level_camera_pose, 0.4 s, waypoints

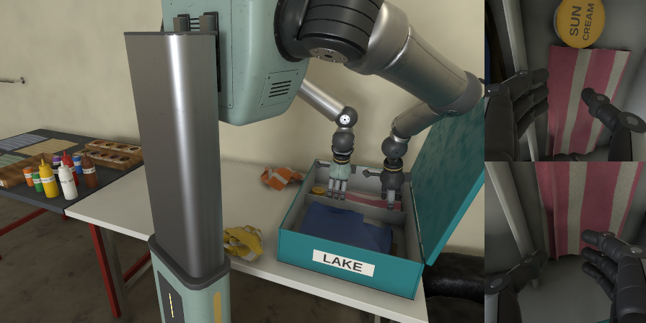R 537 579 930, 19 97 14, 39 -20 90, 40, tips 0 -30 145, 23 28 147, 0 28 146, -23 28 146. L 369 578 1008, 10 98 19, 42 -21 88, 40, tips 0 29 145, 23 -28 146, 0 -28 147, -23 -28 146. Base. Camera 648, 0 41 91, 100 1 0
R634645483519597514539480590040t500500500i500500500m500500500r500500500 L592644502510598519542479588040t500500500i500500500m500500500r500500500 B500500500

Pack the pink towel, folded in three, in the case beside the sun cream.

R634640481519597514539480590040t500501500m500501500 L591640500510598519542479588041i500499500m500499500r500499501
